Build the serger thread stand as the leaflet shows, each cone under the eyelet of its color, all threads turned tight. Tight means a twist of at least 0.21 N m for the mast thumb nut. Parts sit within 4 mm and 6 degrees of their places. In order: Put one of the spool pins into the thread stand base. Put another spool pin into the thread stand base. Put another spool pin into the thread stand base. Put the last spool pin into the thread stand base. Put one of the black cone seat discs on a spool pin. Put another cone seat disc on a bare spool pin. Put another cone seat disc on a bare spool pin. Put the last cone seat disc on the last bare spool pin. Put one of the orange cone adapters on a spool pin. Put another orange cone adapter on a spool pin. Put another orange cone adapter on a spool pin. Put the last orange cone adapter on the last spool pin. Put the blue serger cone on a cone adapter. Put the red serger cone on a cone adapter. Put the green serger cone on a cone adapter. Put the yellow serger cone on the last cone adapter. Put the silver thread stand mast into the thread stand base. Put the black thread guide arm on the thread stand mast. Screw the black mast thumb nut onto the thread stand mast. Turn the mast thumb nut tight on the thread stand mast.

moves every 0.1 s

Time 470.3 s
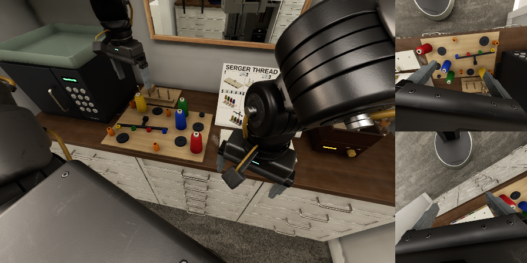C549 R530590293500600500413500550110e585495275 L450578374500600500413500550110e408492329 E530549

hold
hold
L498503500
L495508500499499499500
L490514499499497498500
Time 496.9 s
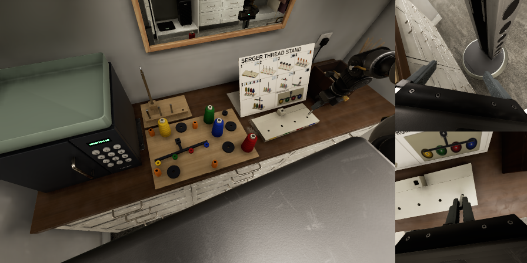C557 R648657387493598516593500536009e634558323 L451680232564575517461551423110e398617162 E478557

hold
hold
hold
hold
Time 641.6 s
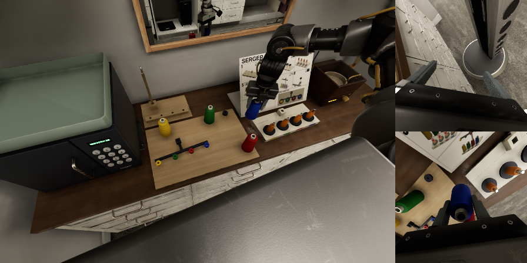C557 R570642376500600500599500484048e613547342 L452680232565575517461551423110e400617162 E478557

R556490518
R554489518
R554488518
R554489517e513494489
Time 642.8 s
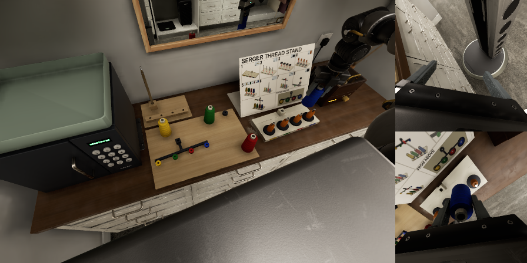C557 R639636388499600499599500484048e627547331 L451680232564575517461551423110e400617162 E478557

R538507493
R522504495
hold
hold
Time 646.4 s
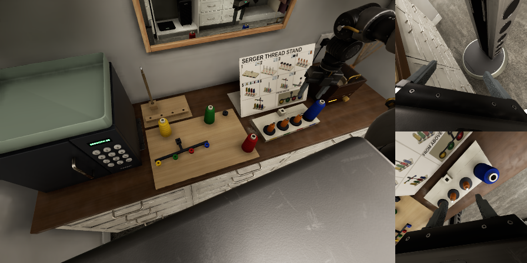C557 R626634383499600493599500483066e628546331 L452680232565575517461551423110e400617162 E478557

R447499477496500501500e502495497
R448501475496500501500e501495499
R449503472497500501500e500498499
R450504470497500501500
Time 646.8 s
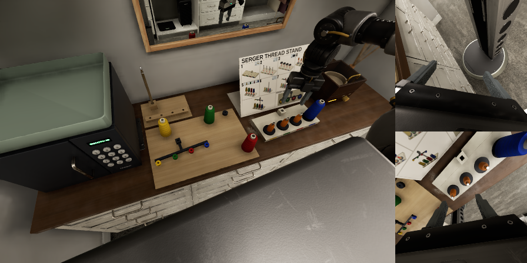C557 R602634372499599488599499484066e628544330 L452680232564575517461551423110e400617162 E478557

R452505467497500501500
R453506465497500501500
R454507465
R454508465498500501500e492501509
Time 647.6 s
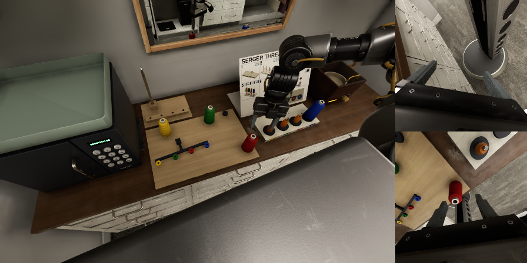C557 R569641347498599484599499484066e621548337 L452681232565575517461551423110e400617162 E478557

R484510487
R494504494
hold
R500500499499500501500
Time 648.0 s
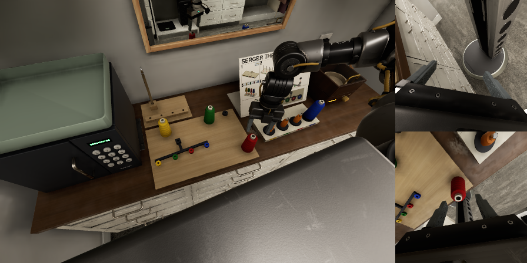C557 R565643344498599483599499484066e618549339 L451681232564575517461551423110e400617162 E478557

R500500500
hold
hold
R495509496
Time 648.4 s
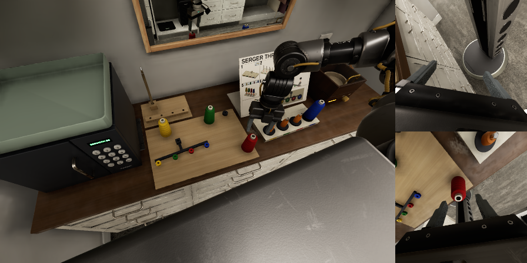C557 R565644344497598483599500484066e618549339 L452681232565575517461551423110e400617162 E478557

R491518493
R493527495
R497532498
R500531500
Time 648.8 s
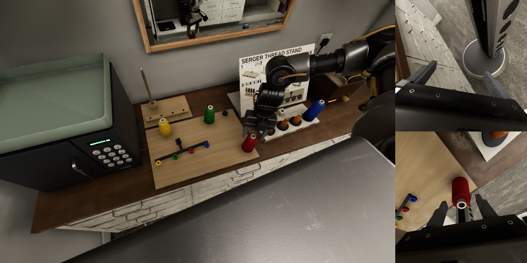C557 R562653342498598482599500484066e615555341 L452681232565575517461551423110e400617162 E478557

R501526500e494512503
R500519500e497506502
R500514500
hold
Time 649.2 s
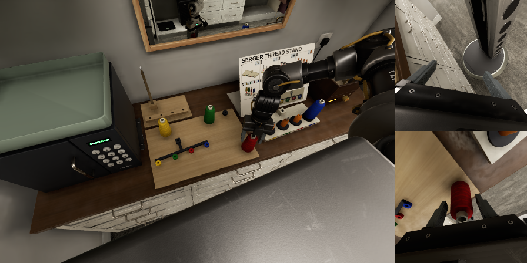C557 R562662342497598483599500484066e613558342 L451680232564575517461551423110e399617162 E478557

R500503500
R500500500
R500500500500500500460
R500499500500500500460
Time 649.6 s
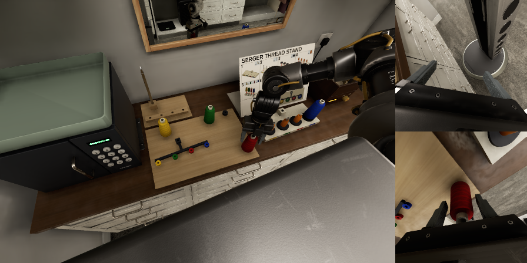C557 R562662342497598483599500484062e612559342 L451680232564575517461551423110e399617162 E478557

R500500500500500500460
R500500500500500500460
R500500500500500500490
R500500500500500500490
R500500500500500500490
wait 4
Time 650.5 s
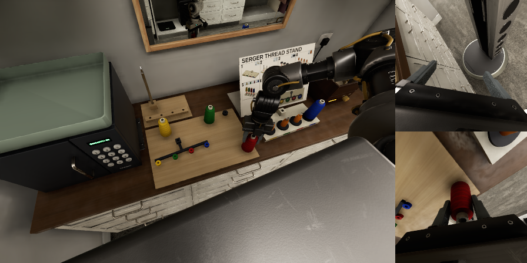C557 R562662342497598483599500484048e612559342 L452680232565575517461551423110e400617162 E478557

R502487502500501500500
R505473506
R512463514501502500500
R519459521500503500500
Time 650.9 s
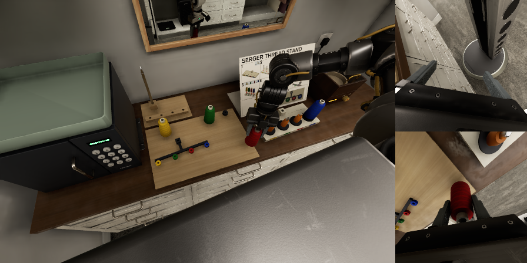C557 R566651346497599484598500482048e616554340 L452680232565575517461551423110e400617162 E478557

R526461527500504500500
R531465532500504500500
R534471534500505500500
R536475535500505500500e510486491
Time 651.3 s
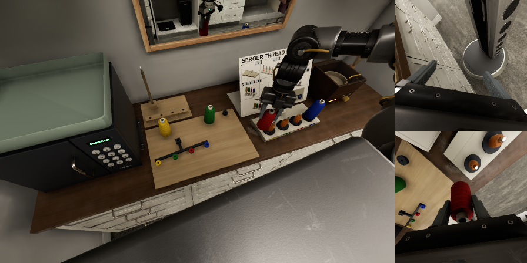C557 R578638359495598483597501476048e624547334 L451680232565575517461551423110e399617162 E478557

R539481535500505499500e503488496
R541487534500504499500e500488499
R545494531500505499500e501491499
R548498528501505500500e500495499
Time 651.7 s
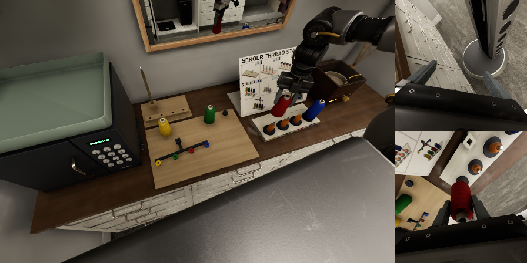C557 R593633371494598483595501470048e625542333 L452680232565575517461551423110e400617162 E478557

R551502522500505499500e502500499
R554505517500505499500
R555509511500505499500
R554510507500504499500
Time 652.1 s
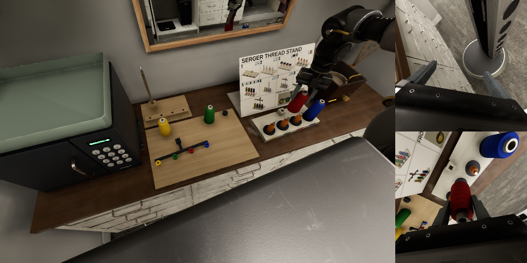C557 R617635379493598484593501462048e625544333 L451680232564575517461551423110e399617162 E478557

R547510502500504499500
R538509500500503499500
R522506499500502499500
hold
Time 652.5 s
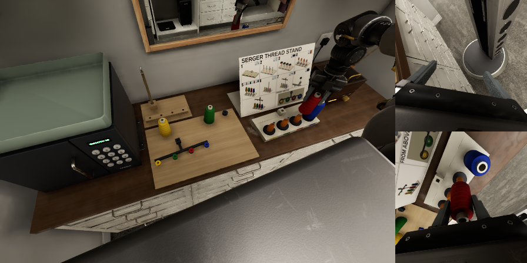C557 R630638379492598484591500459048e624547334 L451680232564575517461551423110e399617162 E478557

hold
hold
hold
R500508500
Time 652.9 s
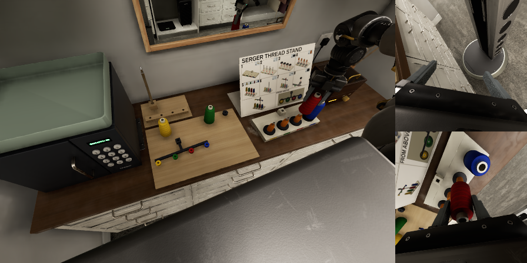C557 R630638379493598484591500459048e624547334 L452680232565575517461551423110e400617162 E478557

R500516500
R500522500
R499525501
R500528501
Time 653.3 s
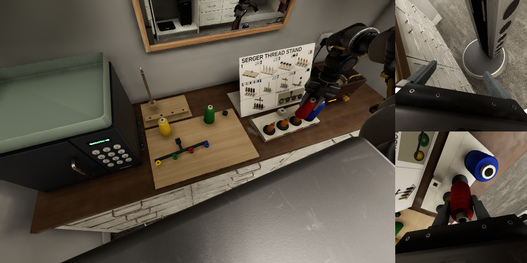C557 R630646379493598484591500459048e622551335 L451680232564575517461551423110e399617162 E478557

R500528500
R500523500
R500515500
R500507499
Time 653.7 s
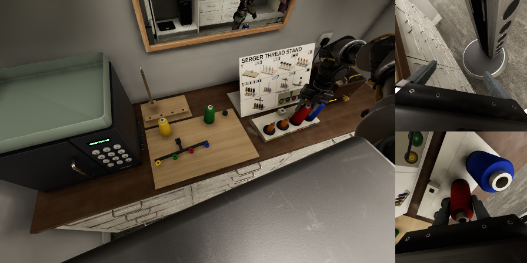C557 R630656379493598484591500459048e620557337 L451680232564575517461551423110e399617162 E478557

R500502499
hold
hold
R500502500500500500511
hold
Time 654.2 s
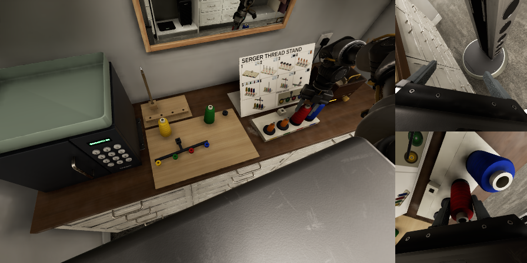C557 R630656379493598484591500459048e620557337 L452680232565575517461551423110e400617162 E478557

hold
hold
R500499500
hold
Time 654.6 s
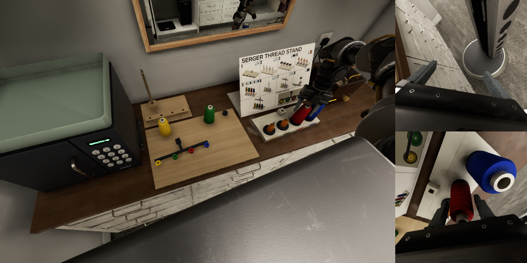C557 R630657379493598484591500459059e620558337 L451680232564575517461551423110e399617162 E478557

hold
hold
hold
R500486500
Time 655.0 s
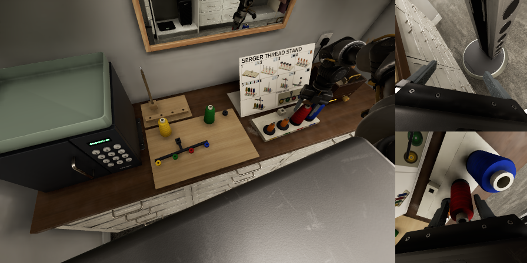C557 R630656379493598484591500459059e620558337 L451680232564575517461551423110e399617162 E478557

R500472500
R500462500
R496461499
R481466501499499500500
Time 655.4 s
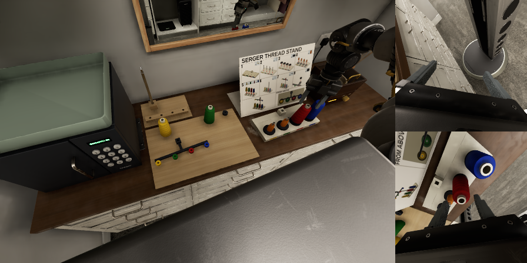C557 R629641379493599485591500459059e624550334 L451680232565575517461551423110e399617162 E478557

R463474504499498500507
R450484505499497500500
R444492505500496500500
R443497505500496500500
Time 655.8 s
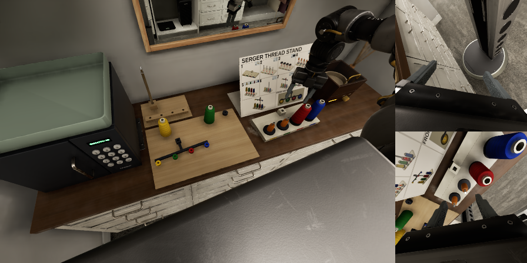C557 R612636381494599484593500462066e622545335 L451680232564575517461551423110e399617162 E478557

R443499504500497500500e482495514
R443500504500497501500
R443501504500496501500
R443501503500496500500
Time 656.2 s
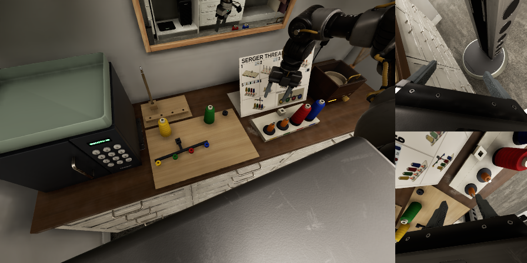C557 R586636383495599484595500468066e614544342 L451680232564575517461551423110e399617162 E478557

R442500503500496500500
R443500502500496501500
R443499502500496501500e464495517
R443499500500496500500e460490517
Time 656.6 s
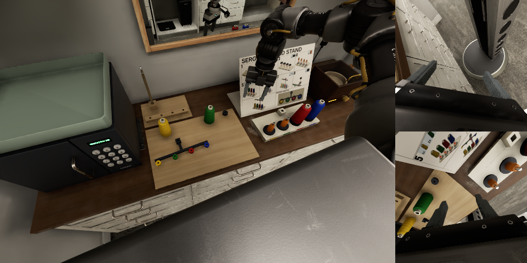C557 R565636384495599484596500472066e601544349 L451680232564575517461551423110e400617162 E478557

R443499500500496500500 Le497499500
R443501500500496500500
R444504500500497501500
R443507499500496501500
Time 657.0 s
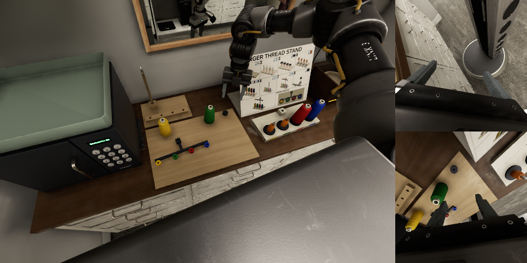C557 R539637384496599483598500478066e584544355 L452680232565575517461551423110e399617162 E478557

R447512498500496500500
R454514498500497500500
R464515498500498500500
R481510498
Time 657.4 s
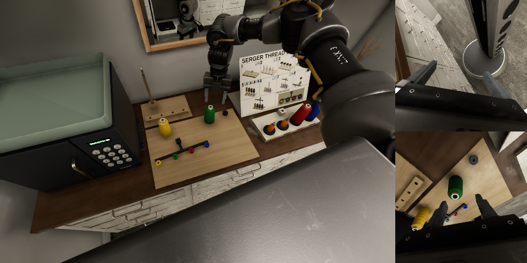C557 R522642383497598483598499482066e567548357 L452680232565575517461551423110e399617162 E478557

R494504499
hold
hold
hold
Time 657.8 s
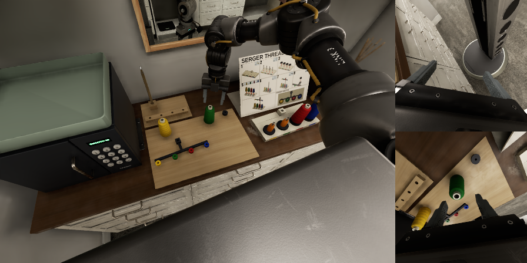C557 R521643383497598483598500482066e565549357 L451680232564575517461551423110e399617162 E478557

hold
R494509500500499500500e492503500
R490519499e486509500
R492528499500499500500
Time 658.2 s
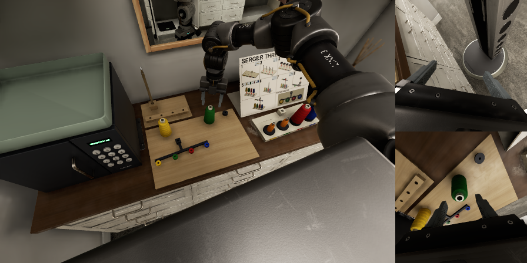C557 R519646383497598483599500483066e562551358 L451680232565575517461551423110e399617162 E478557

R496532500
R500531501
R500526500
R500520500
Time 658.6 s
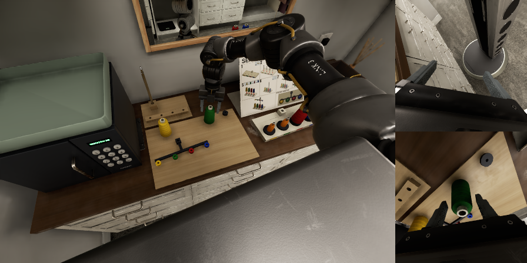C557 R518659382497598483599500484066e558559357 L451680232564575517461551423110e399617162 E478557

R500514499
R500508500
R500503500
hold
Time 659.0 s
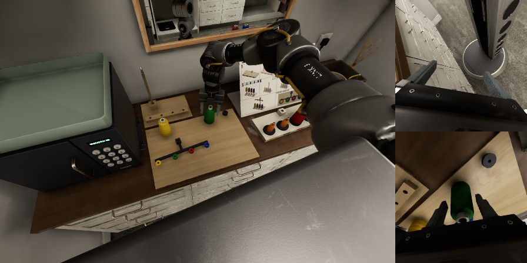C557 R518663382497598483599500484066e557562357 L452680232565575517461551423110e399617162 E478557

R500500500500500500460
R500499500500500500460
R500500500500500500460
R500500500500500500460
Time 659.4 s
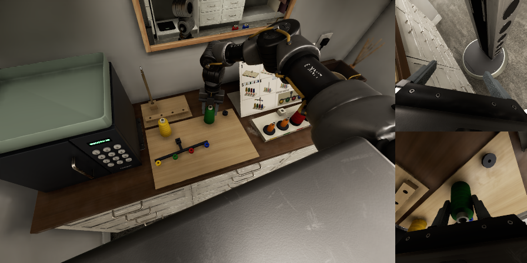C557 R518662383497598483599500484048e557562357 L452680232565575517461551423110e399617162 E478557

R500500500500500500460
R500500500500500500490
R500500500500500500490
R500500500500500500490
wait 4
R503488499
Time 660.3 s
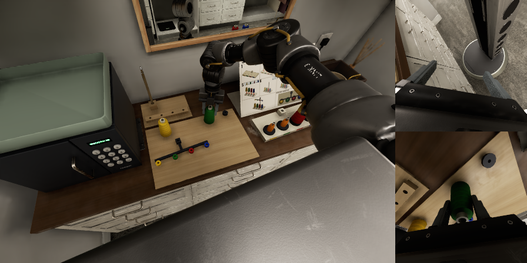C557 R518662383497598483599500484048e557562357 L452680232565575517461551423110e399617162 E478557

R509475499
R522468498
R537468496
R547472495
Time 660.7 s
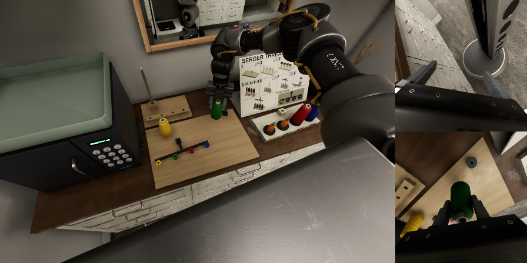C557 R527651382497599483599500484048e569554357 L452680232565574517461551423110e399617162 E478557

R551477495
R551481495
R552482496e545483489
R552482497
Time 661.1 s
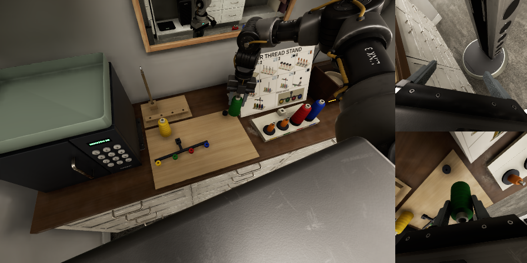C557 R547643380497599483599500484048e588547353 L451680232565575517461551423110e399617162 E478557

R552483497
R553485496500500500500
R553488496
R554491495
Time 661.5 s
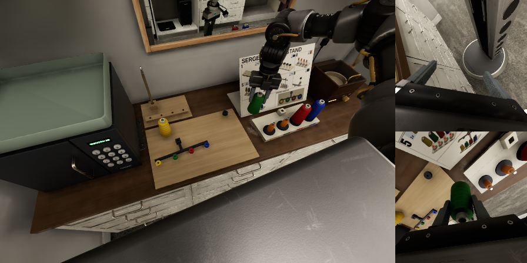C557 R571636378497599483599500484048e605543347 L451680232565575517461551423110e399617162 E478557

R554494494
R554497493
R554500492e528499480
R554503491e526500480
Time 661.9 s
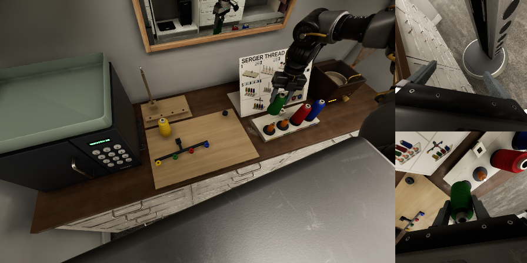C557 R591636376497599483599500484048e619542338 L451680232565575517461551423110e399617162 E478557

R552505490
R545506491
R535506493
R520504496
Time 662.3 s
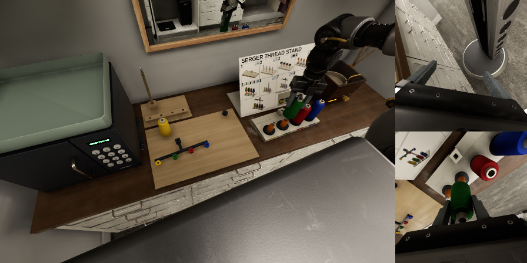C557 R610638372497599483599500484048e627544331 L451680232564575517461551423110e399617162 E478557

R507501498
hold
hold
hold
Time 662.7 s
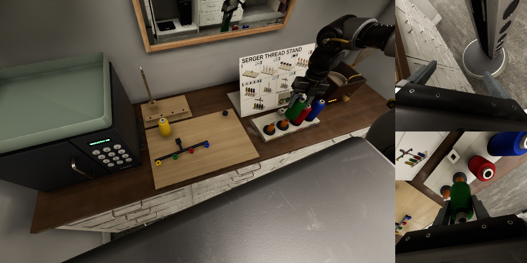C557 R612638372497599483599500484048e628544330 L452680232565575517461551423110e399617162 E478557

R500507500
R500516500
R500523500
R500525501
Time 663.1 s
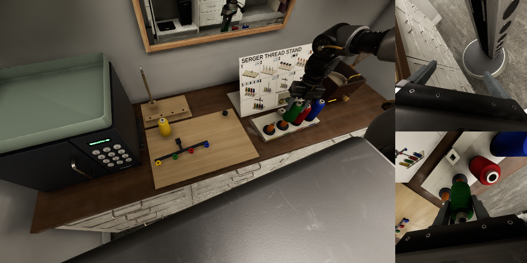C557 R611645372497598483599500484048e627546332 L451680232564575517461551423110e399617162 E478557

R500528500
R500528500e495518503
R500523500e497518502
R500515500e499514500
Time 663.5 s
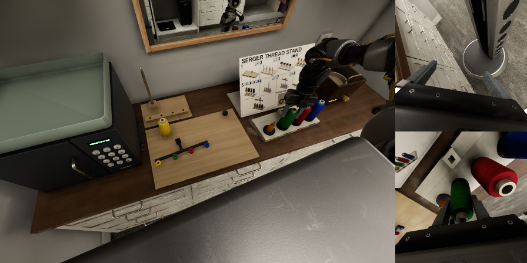C557 R611655372497598483599500484048e624553333 L451680232564575517461551423110e399617162 E478557

R500507500e500507500
R500502499e500500499
Re500499500
hold
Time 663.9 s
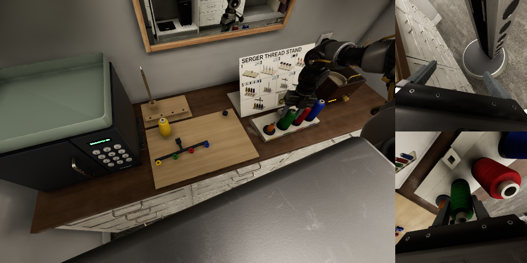C557 R612656372497599483599500484048e625554334 L452680232565575517461551423110e399617162 E478557

hold
R500502500500500500512
hold
hold
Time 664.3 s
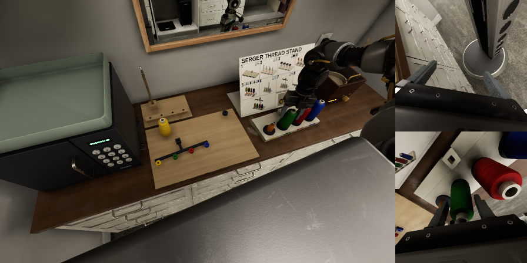C557 R611657372497599483599500484060e624554334 L451680232564575517461551423110e399617162 E478557

hold
R500499500
hold
hold
hold
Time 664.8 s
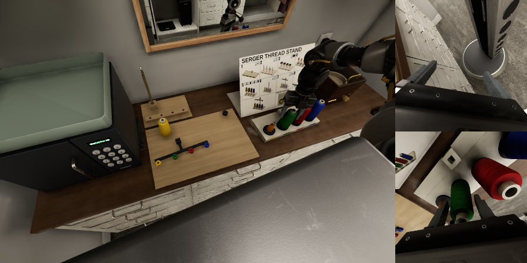C557 R611657372497599483599500484060e624554334 L451680232564575517461551423110e399617162 E478557

R500486500
R500471500
R500461500
R496460499
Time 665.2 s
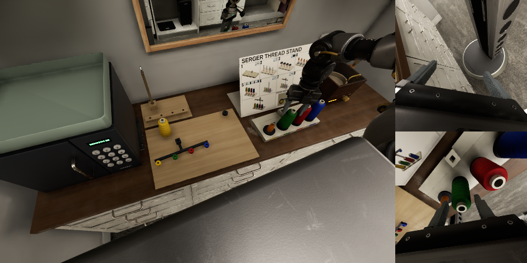C557 R611649372497599484599500484060e627550331 L451680232564575517461551423110e399617162 E478557

R483461499
R466466500499500500507e495484505
R452476499e488484511
R445485499e481484516
